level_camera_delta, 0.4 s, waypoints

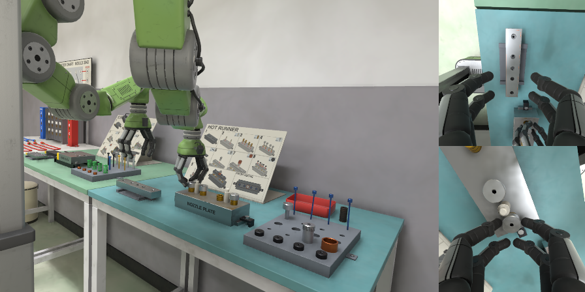R -87 244 967, 0 100 1, -89 1 -46, 30, tips 18 -23 147, 18 23 147, -18 9 142, -18 -10 143. L -293 170 1043, 0 100 0, 63 0 78, 60, tips 18 38 147, 18 -38 147, -18 -38 147, -18 38 147. Base. Camera 299, 1 12 99, 100 -6 0

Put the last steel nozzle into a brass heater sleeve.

R500474500500500500507t500496500i500503500m500517504r500486504 L500500500500500500501t500500500i500500501m500500501r500500501
